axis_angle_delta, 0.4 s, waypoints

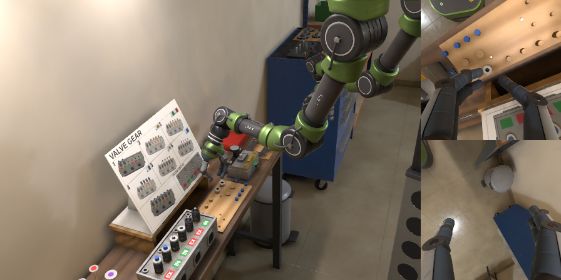R 559 -414 959, 27 -10 -96, 96 -1 27, 126, tips 0 -75 146, 12 74 147, -12 74 147. L 580 255 938, -1 -2 -100, 23 97 -2, 27, tips 0 22 146, 12 -22 147, -12 -21 147. Base. Camera -413 1164 1867, 64 -58 -50, -70 -71 -8

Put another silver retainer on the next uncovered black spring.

right position: 0.0 0.0 0.0; rotation: 0.38 0.80 0.46 0.7
left position: 2.3 -5.4 -4.1; rotation: -0.29 0.05 0.95 1.6; gripper: 2.6; index: 0.0 0.0 0.0; middle: 0.0 0.0 0.0
base: 0.0 0.0 0.0
